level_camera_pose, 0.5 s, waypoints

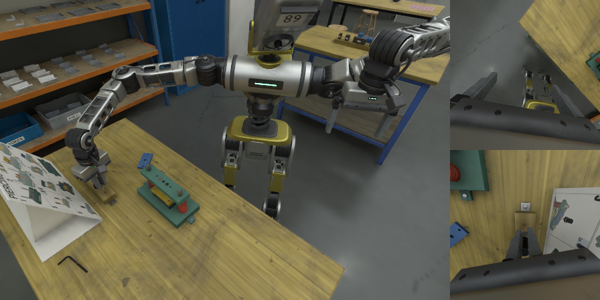R -438 703 589, 0 100 0, -44 0 -90, 12. L 334 387 509, 0 100 0, -98 0 18, 110. Base. Camera 776, 1 67 74, 100 -1 0
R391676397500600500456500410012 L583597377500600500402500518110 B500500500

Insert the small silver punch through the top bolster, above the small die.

R391674397500600500456500410000
